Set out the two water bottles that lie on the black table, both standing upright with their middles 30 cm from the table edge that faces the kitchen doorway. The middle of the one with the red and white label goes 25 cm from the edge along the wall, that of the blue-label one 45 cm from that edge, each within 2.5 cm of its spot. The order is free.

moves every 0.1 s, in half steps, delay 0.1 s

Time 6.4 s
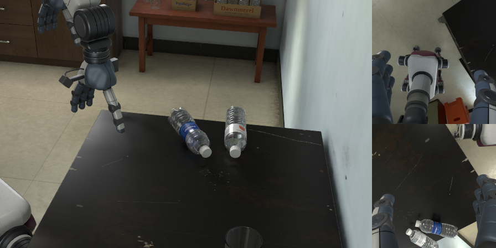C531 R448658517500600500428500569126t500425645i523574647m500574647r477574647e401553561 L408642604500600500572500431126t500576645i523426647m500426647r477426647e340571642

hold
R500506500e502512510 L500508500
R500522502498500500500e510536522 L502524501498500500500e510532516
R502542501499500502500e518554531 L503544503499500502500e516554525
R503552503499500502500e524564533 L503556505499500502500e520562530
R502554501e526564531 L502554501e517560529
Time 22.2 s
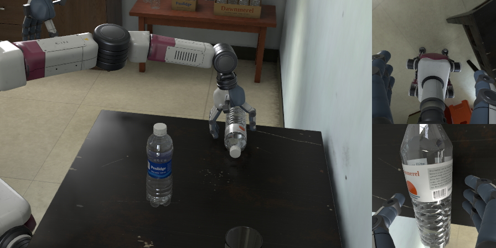C531 R539704579521598498403521509095t500442645i523556647m500555647r477556647e449635566 L390657621500600500572500431126t500576645i523426647m500426647r477426647e325590666

hold
hold
Rt500507500i500496500m500496500r500497500
Rt500515500i500489500m500488500r500489500
Rt500513500i500488500m500488500r500489500
Rt500508500i500488500m500488500r500489500
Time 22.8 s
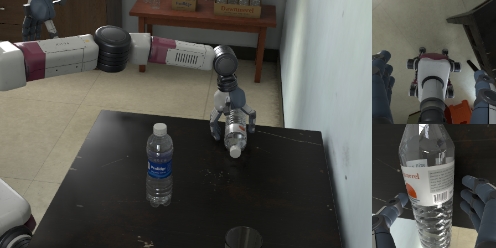C531 R539705579521598498403521509080t500451645i523549647m500548647r477549647e450636565 L390657621500600500572500431126t500576645i523426647m500426647r477426647e326590666

Ri500488500m500488500r500489500
Rt500503500i500488500m500488500r500488500
Rt500505500i500488500m500488500r500488500
Rt500496500i500488500m500492500r500488500
Rt500501500i500500499m500500499r500500499
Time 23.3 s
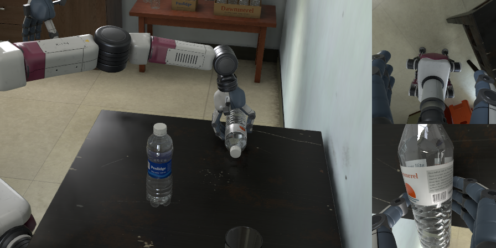C531 R539705579521598498403521509061t500455645i523533647m500533647r477534647e450636565 L390657621500600500572500431126t500576645i523426647m500426647r477426647e326590666

Rt500513499i500498499m500498499r500499499
Rt500525496i500495498m500494498r500495498
Rt500530494i500488498m500488498r500489498
R500496498t500526494i500487497m500486497r500487497
R498484492498500500500t500526495i500483497m500483497r500483497
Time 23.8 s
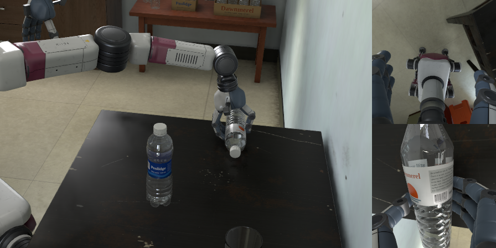C531 R539705579521598498403521509055t500461644i523533647m500533646r477533647e450636565 L390657621500600500572500431126t500576645i523426647m500426647r477426647e325590666

R498468484496498501500m500483497
R499454469488496501500t500524495
R497448455476496504500
R497454445468496506500
R499460443465496506500
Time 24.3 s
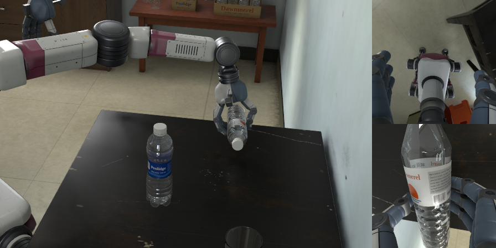C531 R539696571519597487402520504051t500461645i523530647m500530646r477530647e449632566 L390657621500600500572500431126t500576645i523426647m500426647r477426647e325590666

R496464439465496506500
R495466435464496505500
R496468431464496505500
R495468429462496503500
R495470427462496503500
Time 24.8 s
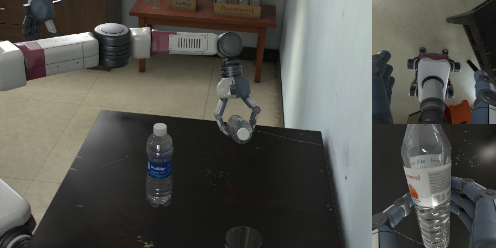C531 R538688553516589456401515494051t500461645i523530647m500530646r477530647e451633564 L390657621500600500572500431126t500576645i523426647m500426647r477426647e325590666

R493472428463496501500
R493474428463494501500
R493476430463494501500
R494480432463496501500
R494482432463498499500
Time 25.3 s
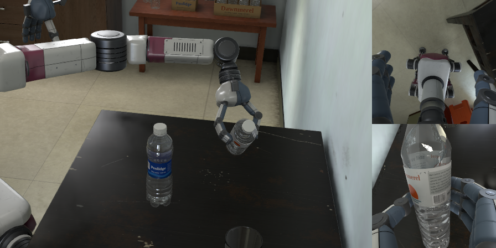C531 R537681533518569430402510486051t500461645i523530646m500530646r477530647e448638568 L390657621500600500572500431126t500576645i523426647m500426647r477426647e326590666

R492484434463500499500
R493488438463502499500
R494492442463502499500
R493494446463502499500
R492496450463502499500
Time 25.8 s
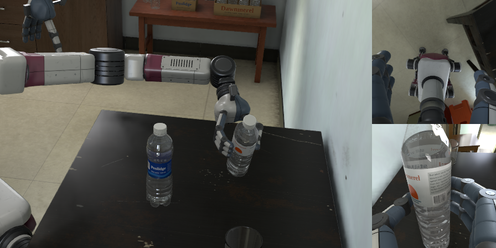C531 R536678515518541411402506483051t500461645i523530646m500530646r477530647e446650567 L391657621500600500572500431126t500576645i523426647m500426647r477426647e325590666

R493500454463502499500
R495504460463502499500
R495508464463500499500
R495514464468500497500e497558462
R494522468475500498500e499550461
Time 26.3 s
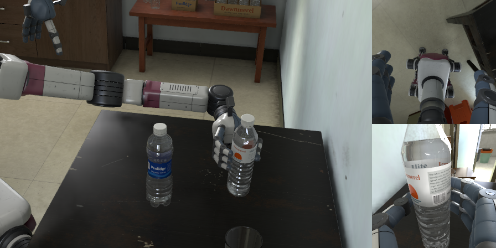C531 R534679504517509402401501483051t500461645i523530646m500530646r477530647e445664560 L390657621500600500572500431126t500576645i523426647m500426647r477426647e325590666

R494528477485500499500
R497526488
R499514494
R500504498
hold
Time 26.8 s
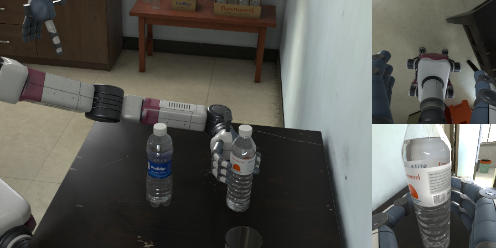C531 R534684500517500401401500483051t500461645i523530646m500530646r477530647e445671554 L391657621500600500572500431126t500576645i523426647m500426647r477426647e325590666

hold
hold
hold
R498500500
R498504500
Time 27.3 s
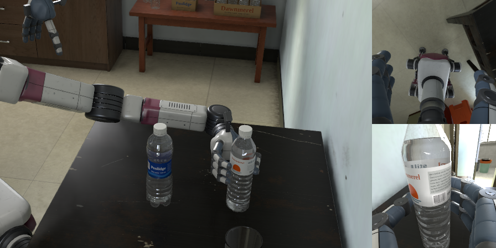C531 R534685500517500401401500483051t500461645i523530646m500530646r477530647e445671554 L391657621500600500572500431126t500576645i523426647m500426647r477426647e326590666

R498508500
R498510500
R498510500
R500508500
R500508500
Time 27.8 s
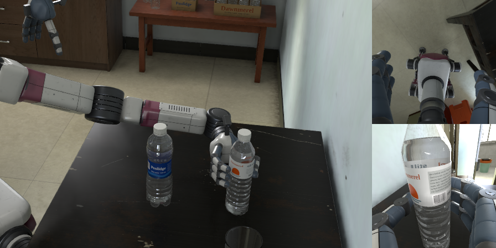C531 R533687500517500401401500483051t500461645i523530646m500530646r477530647e445672553 L390657621500600500572500431126t500576645i523426647m500426647r477426647e326590666

R498508500
R500498500
hold
hold
hold
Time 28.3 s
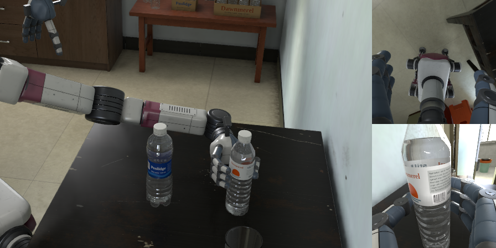C531 R533688500517500401401500483051t500461645i523530646m500530646r477530647e446672552 L391657621500600500572500431126t500576645i523426647m500426647r477426647e326590666

hold
hold
R499498502t500522495i500489497m500488497r500489497
R499500504t500509499i500495499m500495499r500495499
Rt500499500i500501500m500501500r500501500
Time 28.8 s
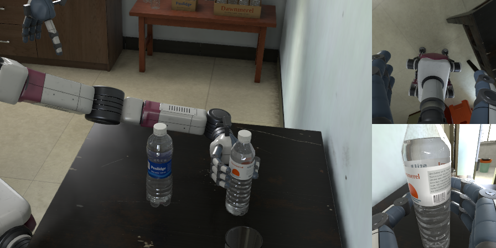C531 R533688500517500401401500483051t500461645i523530646m500530646r477530647e445672552 L390657621500600500572500431126t500576645i523426647m500426647r477426647e326590666

Rt500498500i500502500m500502500r500502500
Rt500498500i500503500m500503500r500503500
Rt500497500i500503500m500503500r500503500
Rt500491500i500514500m500514500r500514500
Rt500481500i500521500m500521500r500521500
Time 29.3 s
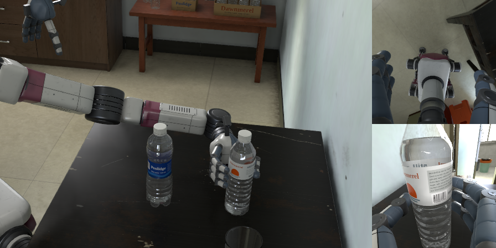C531 R533688500517500401401500483061t500456645i523534647m500534647r477535647e446672552 L390657621500600500572500431126t500576645i523426647m500426647r477426647e326590666

Ri500519500m500519500r500519500
R499498502t500492500
R496496519t500499500
R492494543
R489488573
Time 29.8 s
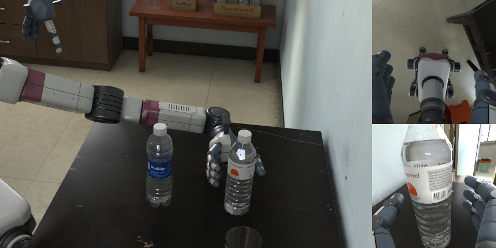C531 R533687503517500401401500483096t500442645i523555647m500555647r477555647e445672553 L390657621500600500572500431126t500576645i523426647m500426647r477426647e326590666

R485480590
R484474588
R487474573
R492478553
R496484534
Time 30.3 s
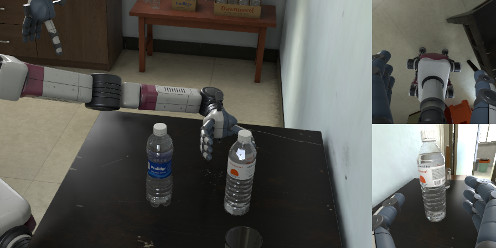C531 R529682524517500402402500483096t500442645i523555647m500555647r477555647e444666560 L390657621500600500572500431126t500576645i523426647m500426647r477426647e326590666

R497492515
R499498504
R500500500
hold
hold
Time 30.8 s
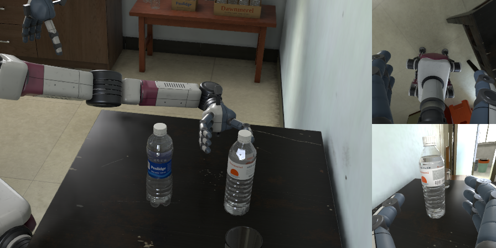C531 R529680527517500401401500483096t500442645i523555647m500555647r477555647e444664561 L390657621500600500572500431126t500576645i523426647m500426647r477426647e325590666

hold
hold
hold
hold
hold
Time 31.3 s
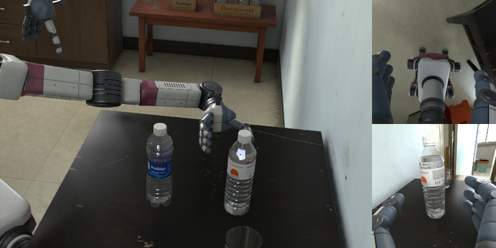C531 R529680527517500401401500483096t500442645i523555647m500555647r477555647e444664561 L390657621500600500572500431126t500576645i523426647m500426647r477426647e326590666

done
